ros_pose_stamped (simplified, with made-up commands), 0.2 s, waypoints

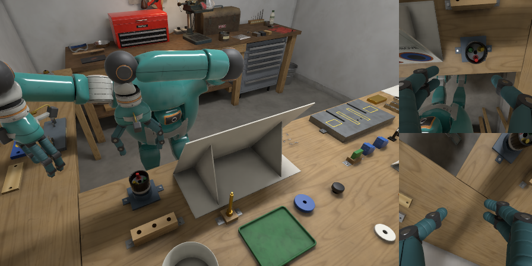R 433 -364 202, 0 0 -100, 74 68 0, 59, tips 0 -39 146, 12 38 147, -12 37 147. L 426 -126 182, 1 0 -100, 0 -100 0, 85, tips 0 52 146, 12 -51 147, -12 -51 146. Base. Camera 930 -119 603, -74 25 -62, 33 94 -1
right_pose: {position: {x: 0.4332, y: -0.3642, z: 0.2022}, orientation: {x: -0.402, y: -0.916, z: 0.002, w: 0.001}}
right_gripper: {position: 0.0595}
right_thumb: {thumb_x: 0.0000, thumb_y: -0.0389, thumb_z: 0.1455}
right_index: {index_x: 0.0115, index_y: 0.0380, index_z: 0.1469}
right_middle: {middle_x: -0.0115, middle_y: 0.0373, middle_z: 0.1471}
left_pose: {position: {x: 0.4264, y: -0.1258, z: 0.1818}, orientation: {x: -1.000, y: -0.001, z: -0.006, w: 0.002}}
left_gripper: {position: 0.0853}
left_thumb: {thumb_x: 0.0000, thumb_y: 0.0517, thumb_z: 0.1459}
left_index: {index_x: 0.0115, index_y: -0.0508, index_z: 0.1467}
left_middle: {middle_x: -0.0115, middle_y: -0.0507, middle_z: 0.1465}
base: {forward: 0.0000, left: 0.0000, turn_left: 0.000}

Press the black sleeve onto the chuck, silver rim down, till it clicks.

right_pose: {position: {x: 0.4332, y: -0.3647, z: 0.2017}, orientation: {x: -0.402, y: -0.916, z: 0.002, w: 0.001}}
right_gripper: {position: 0.0598}
right_thumb: {thumb_x: 0.0000, thumb_y: -0.0388, thumb_z: 0.1457}
right_index: {index_x: 0.0115, index_y: 0.0383, index_z: 0.1468}
right_middle: {middle_x: -0.0115, middle_y: 0.0377, middle_z: 0.1471}
left_pose: {position: {x: 0.4200, y: -0.1194, z: 0.1908}, orientation: {x: -1.000, y: -0.001, z: -0.004, w: 0.004}}
left_thumb: {thumb_x: 0.0000, thumb_y: 0.0515, thumb_z: 0.1459}
left_middle: {middle_x: -0.0115, middle_y: -0.0510, middle_z: 0.1463}
base: {forward: 0.0001, left: -0.0001, turn_left: 0.000}
